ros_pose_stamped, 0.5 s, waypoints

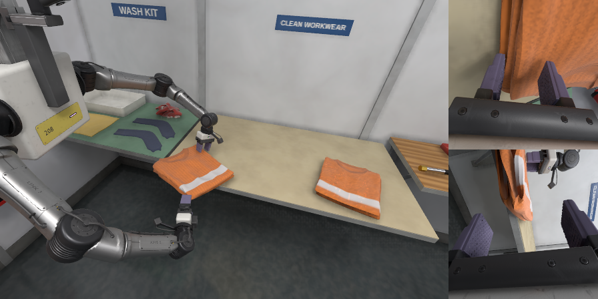R 536 -53 843, -10 100 0, 0 0 100, 94. L 537 355 857, -17 -17 -97, -68 -70 24, 47. Base. Camera 703 -648 1555, -4 82 -57, 100 8 5
right_pose: {position: {x: 0.5364, y: -0.0525, z: 0.8428}, orientation: {x: 0.035, y: -0.708, z: -0.705, w: 0.034}}
right_gripper: {position: 0.0940}
left_pose: {position: {x: 0.5369, y: 0.3552, z: 0.8570}, orientation: {x: 0.920, y: -0.373, z: -0.046, w: 0.114}}
left_gripper: {position: 0.0467}
base: {forward: 0.0000, left: 0.0000, turn_left: 0.000}

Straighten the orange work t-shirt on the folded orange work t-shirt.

right_pose: {position: {x: 0.5366, y: -0.0526, z: 0.8429}, orientation: {x: 0.035, y: -0.708, z: -0.705, w: 0.034}}
left_pose: {position: {x: 0.5365, y: 0.3550, z: 0.8394}, orientation: {x: 0.921, y: -0.369, z: -0.049, w: 0.116}}
base: {forward: 0.0000, left: 0.0001, turn_left: 0.000}
